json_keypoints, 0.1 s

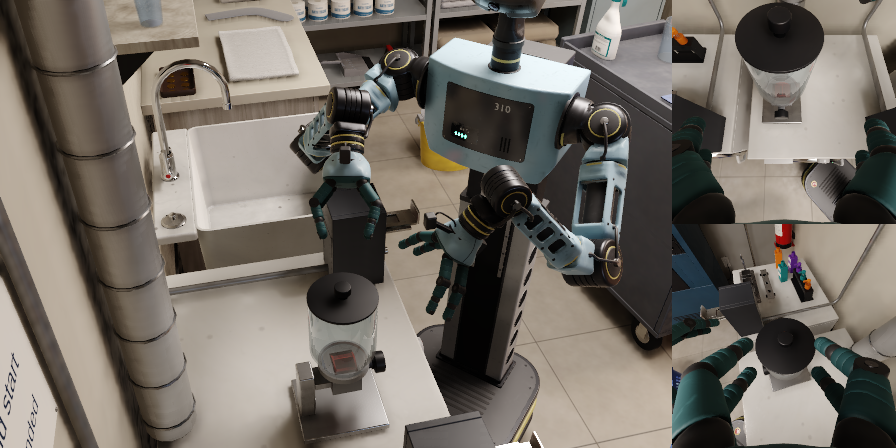R 597 -44 402, 63 39 -68, 52 -85 0, 63, tips 19 -40 131, 19 39 131, -19 39 131, -19 -39 131. L 544 83 306, 43 -42 -80, -70 -72 0, 112, tips 18 85 119, 19 -83 120, -19 -85 119, -19 85 119. Base. Camera 1352 456 1131, -65 -44 -62, -56 83 -1
{"right": {"points": [522.0, -90.5, 483.3, 575.7, -8.8, 402.4, 618.8, -79.5, 402.0], "thumb": [18.6, -39.5, 131.1], "index": [18.6, 39.4, 130.9], "middle": [-18.6, 39.3, 131.4], "ring": [-18.6, -39.3, 130.8]}, "left": {"points": [492.9, 133.1, 402.1, 498.4, 35.4, 306.3, 590.1, 129.9, 305.7], "thumb": [18.5, 84.9, 119.4], "index": [18.6, -83.5, 120.1], "middle": [-18.6, -85.2, 119.2], "ring": [-18.6, 85.0, 119.3]}, "base": [0.0, 0.0, 0.000]}

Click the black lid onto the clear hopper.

{"done": true}
